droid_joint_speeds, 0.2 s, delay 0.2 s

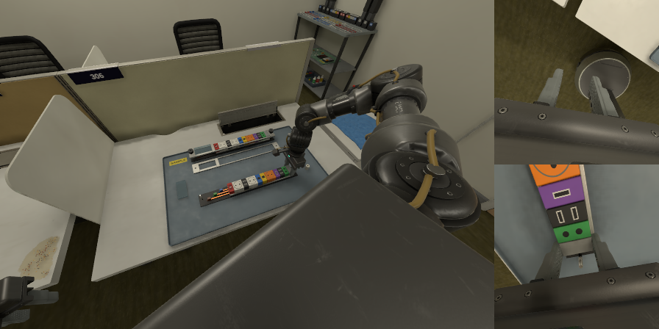R joints 86 71 -121 112 -57 -14 -127, 363 -479 43, 0 0 -100, 96 -28 0, 44. L joints 118 55 -129 139 -68 -1 169, 360 349 207, 0 0 -100, 0 -100 0, 42. Torso joints 739. Base. Head -36 53. Camera 111 -45 687, 49 -36 -80, -59 -81 0

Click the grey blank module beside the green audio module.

[0.00, -0.01, 0.00, -0.04, -0.01, 0.05, -0.02, 0.49, 0.00, 0.00, 0.00, 0.00, 0.00, 0.00, 0.00, 0.62, 0.001, 0.000, 0.000, 0.00, 0.00, 0.00]
